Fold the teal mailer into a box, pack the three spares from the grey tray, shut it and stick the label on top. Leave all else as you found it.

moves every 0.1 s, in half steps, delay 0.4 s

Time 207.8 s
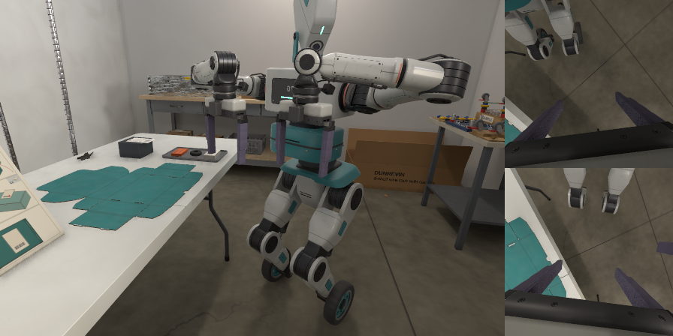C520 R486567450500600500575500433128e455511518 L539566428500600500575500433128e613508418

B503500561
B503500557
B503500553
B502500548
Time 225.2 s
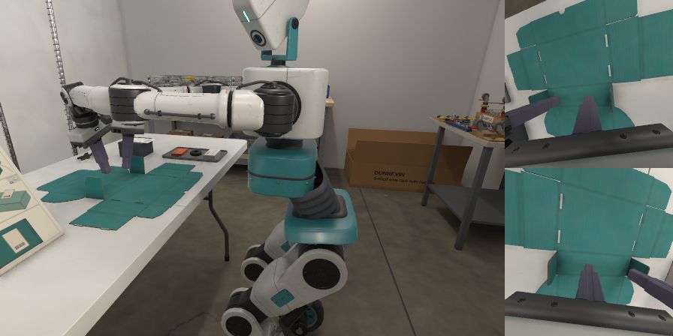C520 R384589504493597476480475405000e460526543 L378587476505597525480526405000e433522411

hold
R538506514510500498500 L529508481495500502500
R576512528520500494500 L559514464488500501500
R594512536520500494500 L576514457488500501500
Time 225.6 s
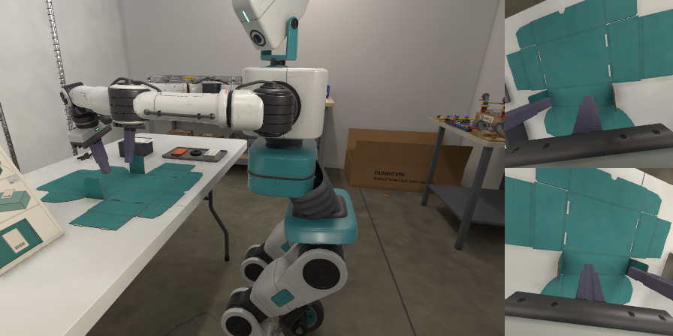C520 R384588505494597475480474405000e460526543 L378587476505597526480526406000e433522411

R595514542518500495500 L581516461490500502500
R596516549513500495500 L584518463491500500500
R595516551509500495500 L585516466494500499500
R593516552506500496500e558496573 L585516470494500499500e512492448
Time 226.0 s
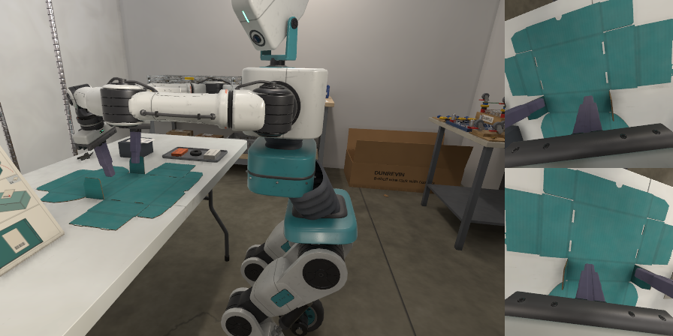C520 R395590508496599484480484403000e465526555 L386589471504598520480521404000e432521397

R593516552506500496500 L585516470494500499500e511488459
R594516554506500496500 L585516470494500499500
R592518553506500496500 L585518470496500500500
R586528548506498496500 L567534477
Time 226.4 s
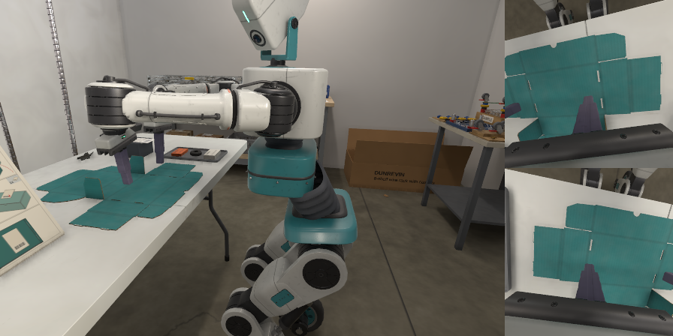C520 R415593518498600493479493402000e477526572 L405593463502599515480515403000e435519383

R574542540506500496500 L543552485496502498500
R545548522504500497500 L521556493
R518546504 L508544497
R502530496 L500526500
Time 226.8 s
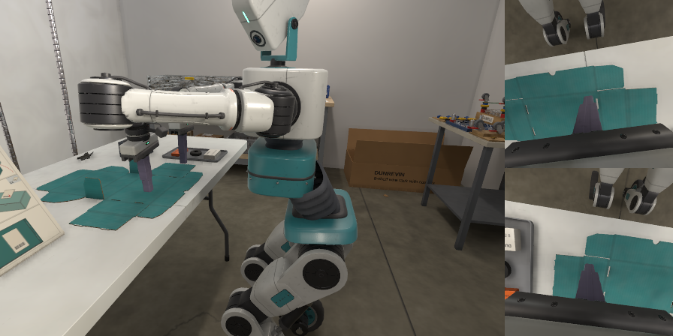C520 R435597530499600498480498402000e492526584 L423597456501599511480511403000e437519375

hold
L500520500
hold
hold
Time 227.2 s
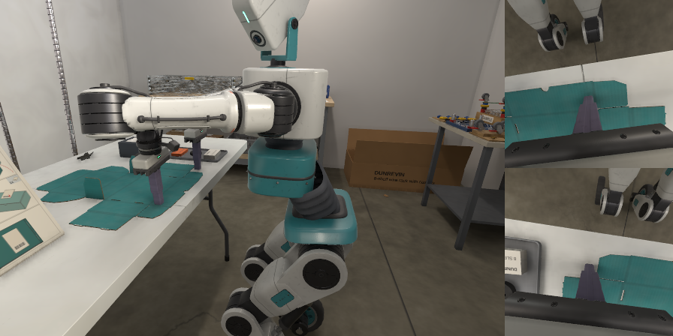C520 R444606533500600500480500402000e495530587 L427605455501599510479510403000e437523375

R496506494
R494506488
R492506480
R492504476
R493504477
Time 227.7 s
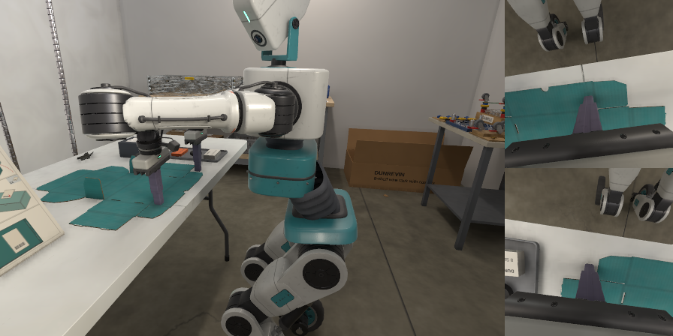C520 R444606533500600501480501402000e495530586 L427605455502599510479510403000e437523376

R494502484
R494494484
R495482482
R495468478490498502500
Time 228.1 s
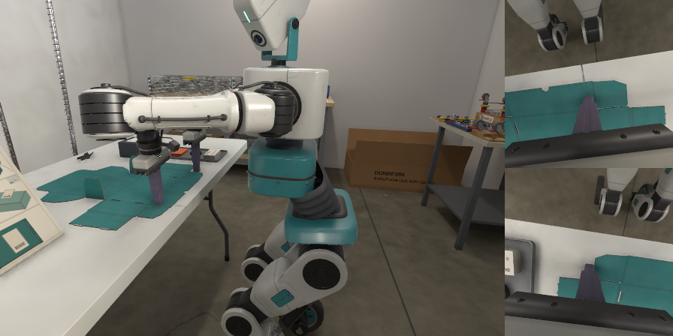C520 R443606531500600501479501402000e493530585 L427605455502600510479510403000e437523376

R493460472482498505500
R491458463472500507500
R488458452463500507500
R485464439458498509500
